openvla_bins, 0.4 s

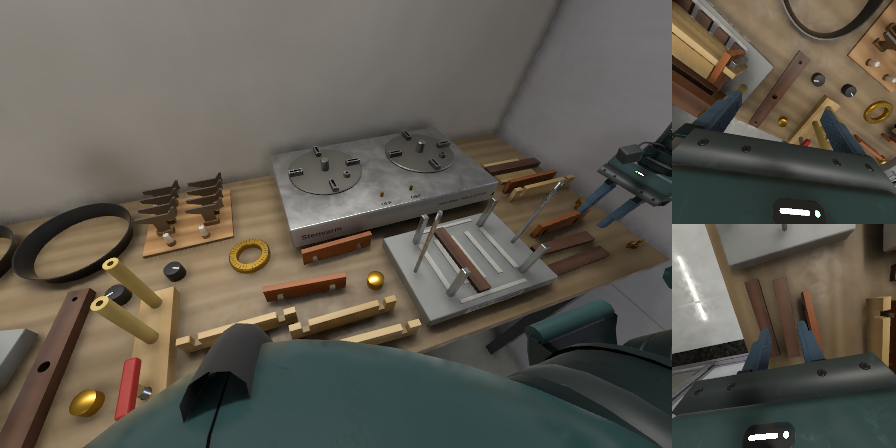R 563 -20 566, -25 70 67, -31 -71 63, 37. L -539 48 335, 0 67 74, 80 -44 40, 110. Base. Head -18 48. Camera 1319, 0 -67 -74

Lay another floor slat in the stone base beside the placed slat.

129 144 148 127 130 130 85 128 128 128 128 128 128 255 128 128 128 128 128
